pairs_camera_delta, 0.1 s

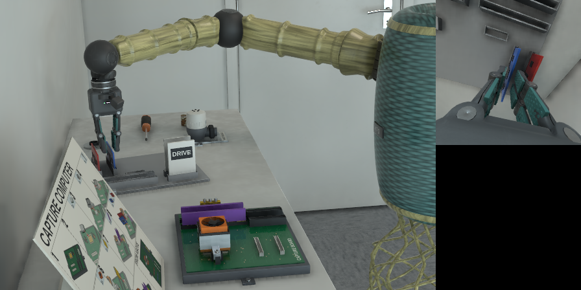R -287 -4 1800, 4 95 31, -95 13 -29, 20. Camera 626, -3 -95 -31

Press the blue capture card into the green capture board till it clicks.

position x=+0 y=+9 z=+2
